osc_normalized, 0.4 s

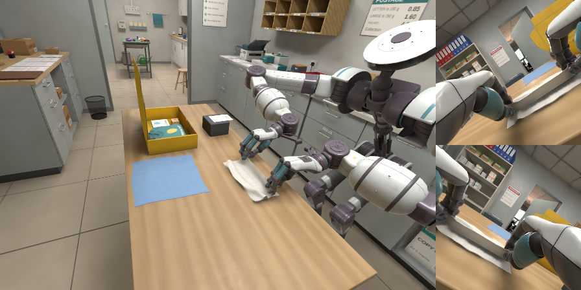R 744 -77 35, 59 2 -81, 81 3 59, 0, tips 23 54 151, 28 69 155, 6 61 151. L 743 117 34, 59 -1 -81, -81 2 -59, 0, tips 23 -54 153, 31 -67 156, 6 -60 153. Base. Camera 1178 534 525, -37 -77 -52, -92 39 7

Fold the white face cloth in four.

[0.014, 0.002, -0.019, 0.000, 0.000, 0.000, 1.00, -0.026, -0.216, 0.102, 0.000, 0.146, 0.060, -0.004, 0.092, 0.033, 0.026, -0.010, -0.028, 0.000, 0.000, 0.000, 1.00, -0.031, 0.229, 0.106, 0.008, -0.161, 0.069, -0.004, -0.084, 0.035, 0.000, 0.000, 0.000]
